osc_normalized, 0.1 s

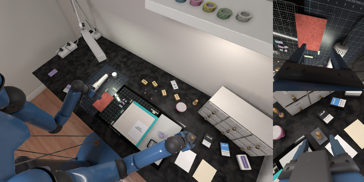R 618 -437 115, 58 -24 -78, -38 -92 0, 70. L 383 243 93, 26 4 -97, -15 99 0, 76. Camera 335 -348 985, 29 39 -88, 73 -68 -6

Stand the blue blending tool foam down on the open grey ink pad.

[-0.033, 0.016, 0.038, 0.000, 0.000, 0.000, -0.48, 0.000, 0.000, 0.000, 0.000, 0.000, 0.000, -0.62]
